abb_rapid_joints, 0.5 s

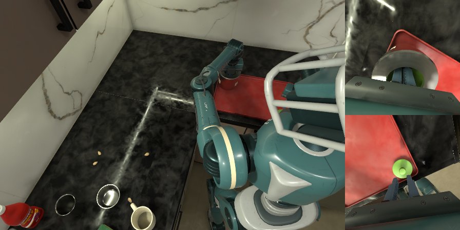R joints 112 55 -119 135 -89 73 -62, 316 -195 91, 0 0 -100, -65 -76 0, 24. L joints 81 0 -84 46 -101 87 -144, 581 7 50, 1 -1 -100, -18 -98 1, 6. Torso joints 396. Base. Camera -166 356 927, 54 -2 -84, -14 -99 -7
T_ROB_R: MoveAbsJ [111.8,54.6,-119.1,135.4,-89.1,73.4,-61.7], vmax, fine, tool0;
T_ROB_R: g_MoveTo 23.7;
T_ROB_L: MoveAbsJ [80.6,0.1,-83.7,46.1,-101.1,87.4,-144.5], vmax, fine, tool0;
T_ROB_L: g_MoveTo 5.8;
Set_torso [396.0];
Set_base [0.0,0.0,0.0];

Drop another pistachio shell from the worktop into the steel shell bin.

T_ROB_L: MoveAbsJ [80.6,0.1,-83.6,46.1,-101.0,87.4,-144.4], vmax, fine, tool0;
T_ROB_L: g_MoveTo 16.8;
